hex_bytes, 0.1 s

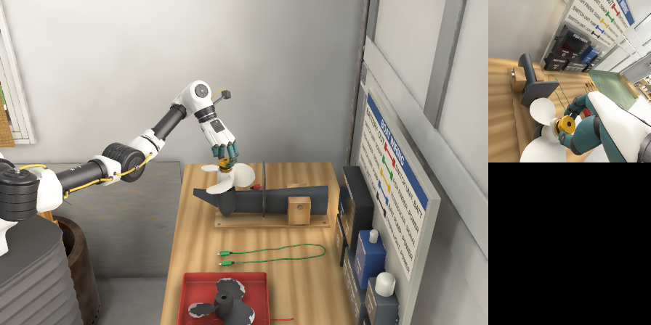R -64 824 1340, 1 100 0, 67 -1 -74, 30, tips 17 25 124, 24 69 125, 6 70 125, -10 43 56, -22 42 51. Base. Camera 1872, 0 53 85, 100 1 0

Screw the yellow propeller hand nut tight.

7F77FF7FF800800800D817FE76883480F849814802849819800800800800800800800800800
